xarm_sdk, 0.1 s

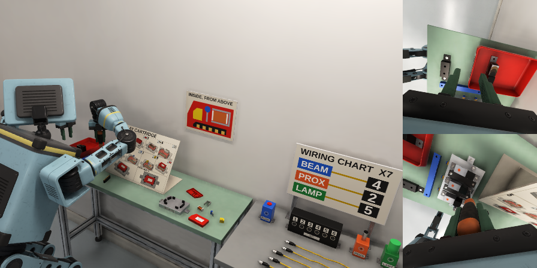R 480 -9 183, 0 0 -100, 64 -77 0, 29. L 465 269 131, 0 0 -100, 100 0 0, 40. Base. Camera -694 -1318 979, 81 44 -40, 50 -86 6
right.set_servo_cartesian([479.6, -8.8, 183.3, 180.0, -0.1, 39.4])
right.set_gripper_position(224)
left.set_servo_cartesian([464.6, 269.2, 131.2, 179.8, 0.0, 90.2])
left.set_gripper_position(307)
base.move(0.0, 0.0, 0.0)

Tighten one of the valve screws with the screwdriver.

right.set_servo_cartesian([479.6, -8.8, 181.3, 180.4, 0.0, 15.9])
right.set_gripper_position(0)
left.set_servo_cartesian([464.4, 269.0, 131.5, 179.9, 0.0, 90.2])
base.move(0.0, 0.2, 0.0)
